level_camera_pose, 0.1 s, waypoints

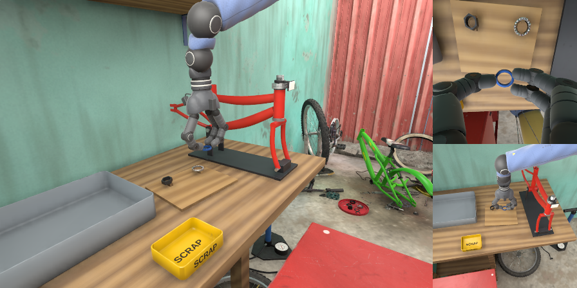R -43 250 724, 1 100 1, 70 -1 71, 24, tips 0 -26 159, 15 21 160, -15 21 159. Base. Camera 1169, -1 32 95, 100 4 0
R489562431501600501570499571024t500500500i500500500m500500500 B500500500

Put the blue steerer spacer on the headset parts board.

R480587434500600501571499571010t500507497i500495498m500496498
